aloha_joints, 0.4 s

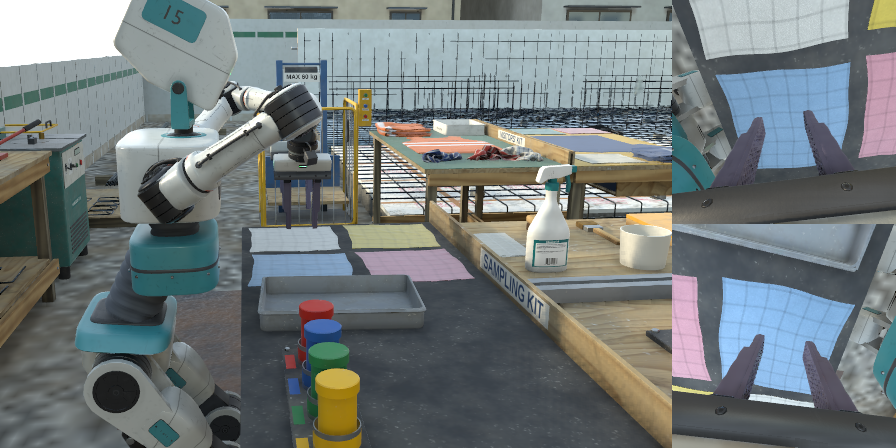R joints 126 24 -102 115 -57 69 -4, 333 -2 146, 0 21 -98, -100 2 1, 50. L joints 140 58 -121 125 -56 78 -33, 339 193 146, 0 -20 -98, 100 -2 0, 50. Torso joints 266. Base. Camera 180 -1650 558, 14 96 -24, 99 -14 0
[2.448, 1.013, -2.104, 2.182, -0.972, 1.358, -0.571, 0.39, 2.199, 0.420, -1.780, 2.002, -0.999, 1.200, -0.079, 0.39, 0.266, 0.000, 0.000, 0.000]

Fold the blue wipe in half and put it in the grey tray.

[2.329, 1.010, -2.182, 2.236, -1.120, 1.219, -0.572, 0.39, 2.138, 0.400, -1.901, 2.077, -1.132, 1.053, -0.006, 0.39, 0.266, 0.000, 0.000, 0.000]
